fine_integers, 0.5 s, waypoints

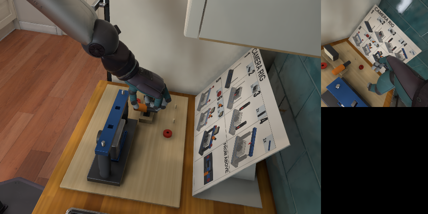R 595 223 173, -3 4 -100, 89 45 0, 42, tips 15 18 124, 24 75 125, 7 75 125, -10 40 66, -21 39 60. Camera 753 -267 643, -18 72 -68, 94 33 10
59485,22271,17293,-16260,-26354,-360,4206,1520,1837,12414,2377,7538,12526,653,7548,12480,-1003,4014,6641,-2141,3899,5986

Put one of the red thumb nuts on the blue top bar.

65306,28599,6529,-12924,-28660,-29,4196,1536,1819,12414,2385,7502,12524,663,7502,12477,-1008,4051,6618,-2117,3901,5996
